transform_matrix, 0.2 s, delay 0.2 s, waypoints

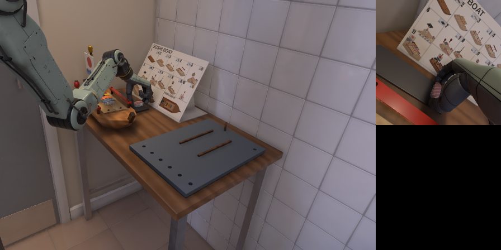R 487 499 873, 5 1 -100, 94 35 5, 52, tips 20 20 149, 30 91 150, 8 91 150, -13 49 76. Base. Camera 230 -644 1372, 38 80 -46, 92 -37 10
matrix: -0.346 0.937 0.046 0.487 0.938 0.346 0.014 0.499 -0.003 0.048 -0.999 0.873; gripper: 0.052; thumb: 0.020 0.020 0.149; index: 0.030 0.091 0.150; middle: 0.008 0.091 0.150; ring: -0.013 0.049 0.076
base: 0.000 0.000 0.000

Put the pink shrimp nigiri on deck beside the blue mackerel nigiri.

matrix: -0.338 0.940 0.047 0.487 0.941 0.338 0.018 0.499 0.001 0.051 -0.999 0.883; gripper: 0.036; thumb: 0.020 0.024 0.149; index: 0.030 0.089 0.150; middle: 0.008 0.089 0.150; ring: -0.013 0.050 0.074
